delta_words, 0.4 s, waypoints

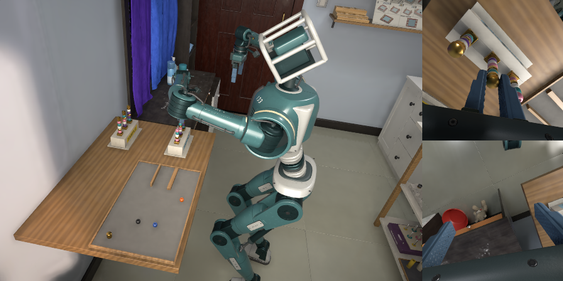R 187 583 1435, 0 100 0, -34 0 -94, 110. L -71 732 1214, 1 100 -1, 40 -1 -92, 18. Base. Camera 883, 6 57 82, 100 -10 0

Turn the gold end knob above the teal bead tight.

R right 0 L right 0 cw 49 close 6
